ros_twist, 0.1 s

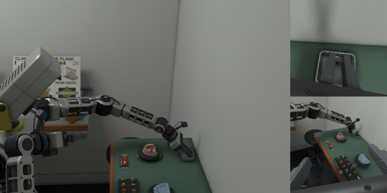R 296 -68 366, 36 85 -39, 90 -20 38, 110. L 718 401 25, 71 3 -70, 5 -100 0, 14. Camera 647 -926 975, -11 89 -44, 99 14 4

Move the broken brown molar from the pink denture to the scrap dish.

right_twist: {linear: {x: 0.000, y: 0.000, z: 0.000}, angular: {x: 0.00, y: 0.00, z: 0.00}}
right_gripper: {position: 0.110}
left_twist: {linear: {x: 0.002, y: -0.003, z: 0.051}, angular: {x: 0.00, y: 0.00, z: 0.00}}
left_gripper: {position: 0.014}
